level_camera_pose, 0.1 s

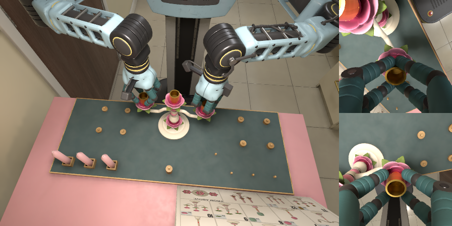R -81 509 340, -1 100 0, -96 -1 28, 16, tips 19 -16 131, 19 16 131, -19 16 131, -19 -16 131. L 106 512 312, 0 100 0, 62 0 78, 0, tips 19 7 130, 19 -8 130, -19 -7 130, -19 7 129. Base. Camera 696, -1 87 48, 100 1 0
R480627335499600500404499528016t500500500i500500500m500500500r500500500 L526628328500600500562500578000t500500500i500500500m500500500r500500500 B500500500

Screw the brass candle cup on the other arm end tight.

R480627335500600501406500467016 L527628328500600500597500526000t499497499i500505498m500505498r500496499
